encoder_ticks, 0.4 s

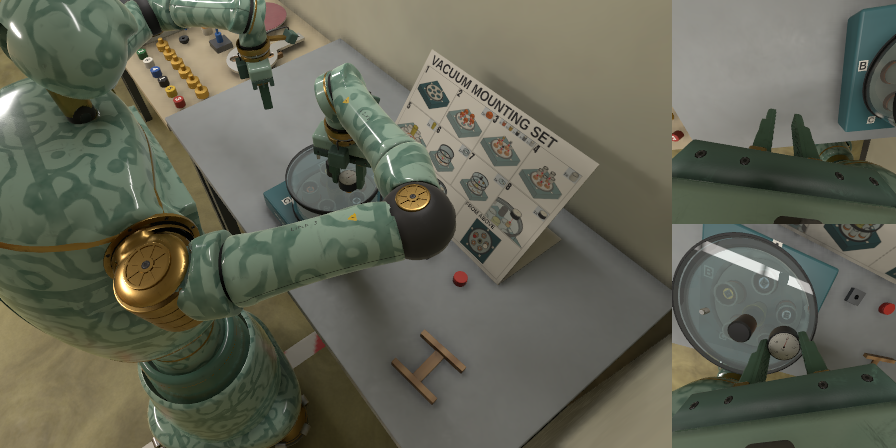R joints 110 30 -98 111 -115 102 14, 440 -98 172, 1 0 -100, 56 -83 1, 40. L joints 87 52 -72 120 131 -126 91, 430 225 165, 1 0 -100, -33 -95 -1, 23. Torso joints 296. Base. Camera 122 -597 842, 29 51 -81, 83 -56 -6
3298,2393,932,3309,744,3207,2205,40,3034,2642,1233,3411,3542,616,3087,23,296,0,0,2048

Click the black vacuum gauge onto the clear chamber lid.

3293,2394,932,3305,748,3205,2201,55,3034,2642,1233,3411,3542,616,3087,23,296,0,0,2048
